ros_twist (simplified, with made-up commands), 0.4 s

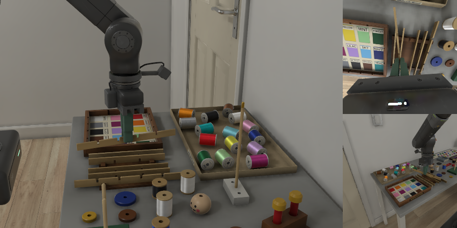R 445 -142 73, 0 0 -100, 16 -99 0, 3. Base. Camera 357 -985 471, 20 90 -38, 98 -22 1

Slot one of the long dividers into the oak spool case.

twist: {linear: {x: 0.025, y: 0.141, z: 0.016}, angular: {x: -0.01, y: 0.00, z: 1.15}}
gripper: {position: 0.000}
cmd_vel: {linear: {x: 0.000, y: 0.000}, angular: {z: 0.000}}
